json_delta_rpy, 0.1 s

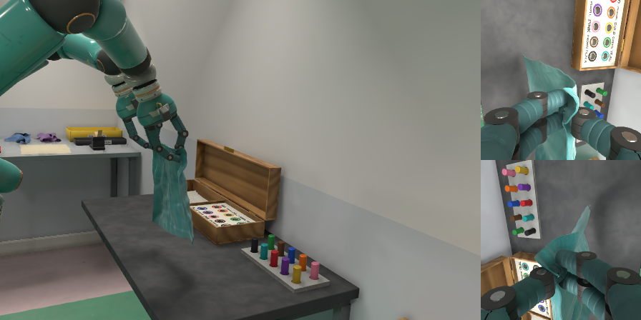R 517 -134 314, 44 1 -90, -90 1 -44, 0, tips 0 -3 146, 12 4 147, -12 4 147. L 515 47 309, 45 0 -90, 90 -1 45, 0, tips 0 7 146, 12 -2 147, -12 -2 147. Base. Camera 149 -1077 508, 49 85 -19, 87 -49 6

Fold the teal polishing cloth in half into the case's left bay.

{"right": {"position": {"x": -0.9, "y": 13.8, "z": 1.9}, "rotation": {"roll": -0.1, "pitch": 0.5, "yaw": -0.1}}, "left": {"position": {"x": 0.3, "y": 13.3, "z": 2.5}}}
